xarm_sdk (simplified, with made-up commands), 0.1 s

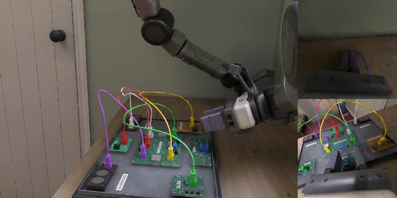R 82 -99 102, -40 82 -40, 90 44 0, 36. L 506 -50 22, 31 -66 -68, -91 -42 0, 1. Base. Camera -476 -478 344, 66 70 -27, 73 -68 1
right.set_servo_cartesian([82.3, -99.0, 102.1, 180.0, -66.3, 115.9])
right.set_gripper_position(324)
left.set_servo_cartesian([506.1, -50.0, 22.1, -179.9, -47.1, -65.2])
left.set_gripper_position(5)
base.move(0.0, 0.0, 0.0)

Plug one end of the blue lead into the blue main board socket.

right.set_servo_cartesian([82.2, -99.3, 102.1, 180.0, -66.3, 116.4])
left.set_servo_cartesian([504.6, -51.3, 22.6, -180.1, -47.0, -65.1])
left.set_gripper_position(0)
